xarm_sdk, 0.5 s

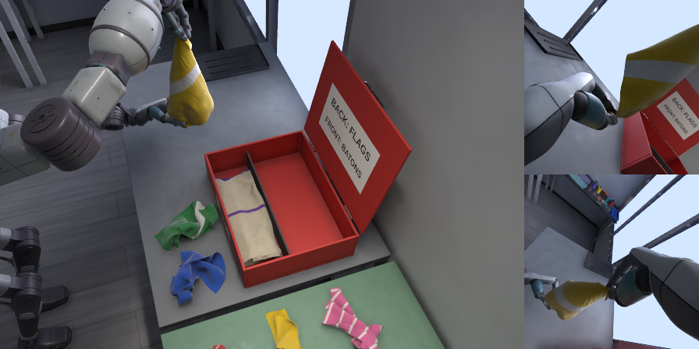R 839 130 458, 24 -6 -97, 28 96 1, 0, tips 19 55 151, 28 67 155, 6 63 152. L 792 131 113, 63 -76 -13, -77 -64 -1, 0, tips 21 -51 154, 29 -65 155, 6 -59 154. Base. Camera 691 -1050 1254, 20 59 -78, 95 -32 0
right.set_servo_cartesian([839.1, 129.6, 458.1, 179.4, 14.0, 163.8])
right.set_gripper_position(0)
right.move_thumb(18.9, 54.7, 150.9)
right.move_index(28.3, 67.5, 154.6)
right.move_middle(6.4, 63.4, 152.2)
left.set_servo_cartesian([792.3, 131.1, 113.1, -173.9, -82.6, -56.5])
left.set_gripper_position(0)
left.move_thumb(21.4, -51.2, 153.8)
left.move_index(29.4, -65.4, 155.4)
left.move_middle(6.2, -59.1, 153.8)
base.move(0.0, 0.0, 0.0)

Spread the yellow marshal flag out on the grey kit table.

right.set_servo_cartesian([845.0, 112.5, 445.0, 176.1, 10.4, 155.1])
right.move_thumb(24.7, 76.8, 140.8)
right.move_index(28.7, 47.3, 145.5)
right.move_middle(6.8, 58.2, 149.6)
left.set_servo_cartesian([801.8, 172.5, 120.9, -166.5, -74.2, -67.1])
left.move_thumb(25.5, -84.3, 139.1)
left.move_index(28.6, -43.0, 144.8)
left.move_middle(6.9, -50.8, 148.9)
base.move(0.1, -0.1, 0.0)
